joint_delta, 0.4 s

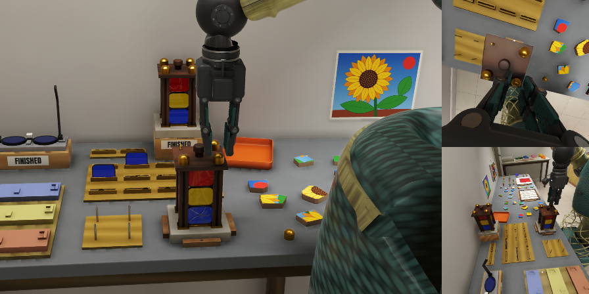R joints 138 5 66 108 135 65 85, 522 198 995, 0 0 -100, -7 -100 0, 24. Torso joints 481. Base. Camera -481 383 1426, 90 -17 -40, -17 -98 3

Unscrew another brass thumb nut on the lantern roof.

R592455412504615425895500 B500500500
